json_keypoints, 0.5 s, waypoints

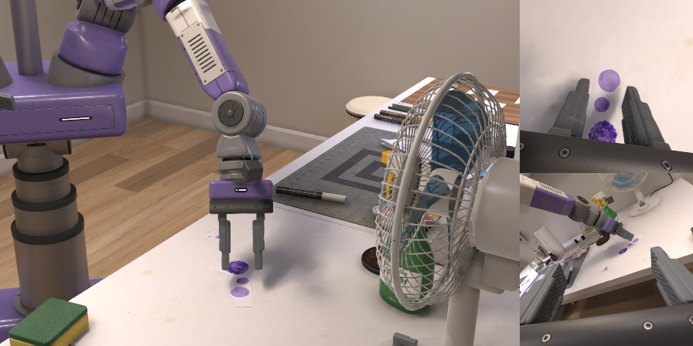R 404 -36 959, 52 85 -7, 78 -50 -37, 94. L 646 331 791, 45 -8 -89, -18 -98 0, 38. Camera 1629 141 1361, -90 20 -39, 21 98 0
{"right": {"points": [341.8, -138.1, 967.0, 359.4, -7.1, 979.7, 448.4, -64.5, 937.6]}, "left": {"points": [591.3, 340.4, 897.1, 640.4, 302.2, 790.5, 650.9, 359.3, 790.7]}}

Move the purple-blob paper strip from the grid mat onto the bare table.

{"right": {"points": [341.7, -138.2, 967.1, 359.4, -7.2, 979.8, 448.4, -64.7, 937.7]}, "left": {"points": [551.1, 348.6, 976.3, 595.0, 283.0, 869.5, 615.5, 394.9, 869.8]}}
